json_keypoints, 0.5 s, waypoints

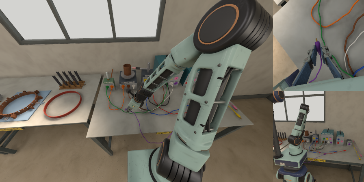R 389 163 880, 18 39 -91, 90 -43 -1, 14. Base. Head -4 46. Camera 1 129 1482, 69 -5 -72, -7 -100 0
{"arm": {"points": [367.8, 116.9, 988.9, 373.5, 170.7, 880.4, 404.2, 155.9, 880.0]}, "base": [0.0, 0.0, 0.000], "head": [-0.071, 0.802]}

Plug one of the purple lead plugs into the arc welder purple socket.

{"arm": {"points": [388.5, -65.2, 1021.5, 420.0, -24.4, 912.6, 433.0, -39.8, 912.5]}, "base": [0.1, 0.0, 0.000], "head": [-0.068, 0.801]}
